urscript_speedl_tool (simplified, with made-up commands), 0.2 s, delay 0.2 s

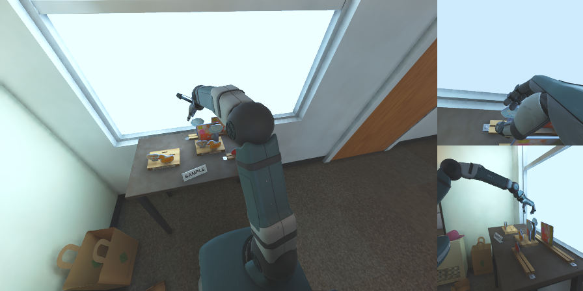R -158 464 686, -46 89 2, 18 8 98, 33, tips 15 23 125, 24 71 126, 7 71 125. Camera 664, 0 71 70, 100 0 0

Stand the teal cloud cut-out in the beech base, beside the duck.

speedl(in_tool([-0.053, 0.066, 0.057, -0.01, -0.02, 0.01]), a=5)
rq_move(166)
set_thumb([0.000, 0.000, 0.000])
set_index([0.000, 0.000, 0.000])
set_middle([0.000, 0.000, 0.000])
